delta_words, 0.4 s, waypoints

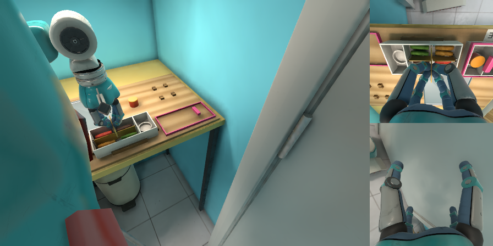R 316 548 -297, 47 66 58, 86 -20 -48, 126, tips 0 -73 123, 72 0 123, 0 72 123, -72 0 123. L -194 301 323, 1 100 1, -25 1 -97, 2, tips 0 8 123, 8 0 123, 0 -8 123, -7 0 123. Base. Head 52 43. Camera 1237, 0 68 73, 100 0 0

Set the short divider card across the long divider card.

R right 0m500500500 L left 1 down 4 near 2 tipnear 1 tipleft 1 close 2t500493496i489500494m500514493r513500492 B500500500 E500499
